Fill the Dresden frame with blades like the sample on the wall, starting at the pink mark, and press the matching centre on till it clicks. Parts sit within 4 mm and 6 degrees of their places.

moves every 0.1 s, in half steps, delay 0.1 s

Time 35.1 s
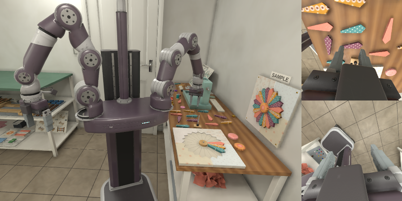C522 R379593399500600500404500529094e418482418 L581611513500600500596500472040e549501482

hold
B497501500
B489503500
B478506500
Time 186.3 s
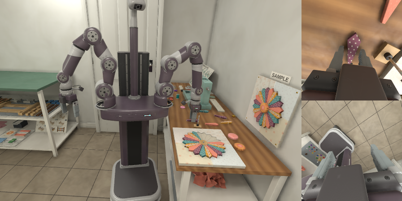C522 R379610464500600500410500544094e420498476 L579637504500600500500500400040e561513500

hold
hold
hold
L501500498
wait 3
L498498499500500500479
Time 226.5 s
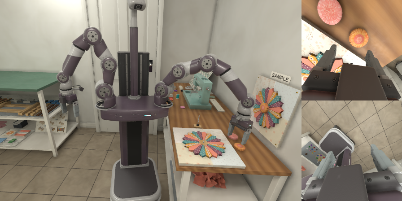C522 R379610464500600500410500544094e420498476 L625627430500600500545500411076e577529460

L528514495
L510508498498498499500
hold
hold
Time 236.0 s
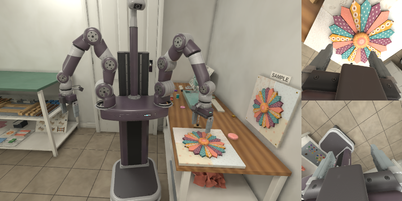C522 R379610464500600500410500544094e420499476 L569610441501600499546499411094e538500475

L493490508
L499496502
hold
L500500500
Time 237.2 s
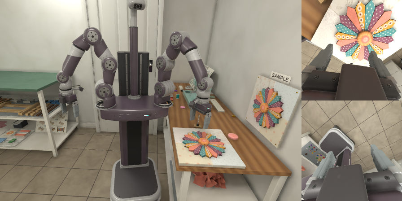C522 R379610464500600500410500544094e420499476 L568608442501600500546500411094e536500476

done
